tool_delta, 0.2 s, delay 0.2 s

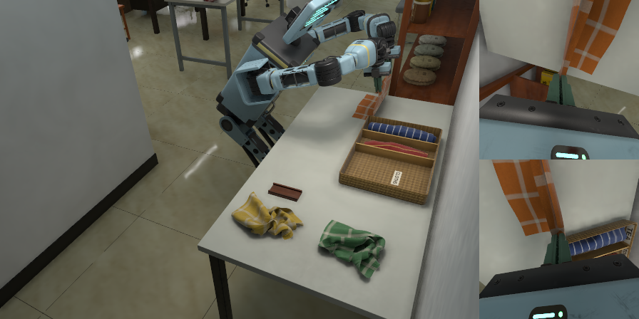R 588 869 1647, 18 98 -9, 87 -20 -45, 2. L 687 868 1826, 18 98 -10, -86 20 46, 2. Base. Camera 1825, -4 60 80, 100 7 0

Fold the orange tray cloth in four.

R500517539506500500503 L500483539494500500503 B500500500
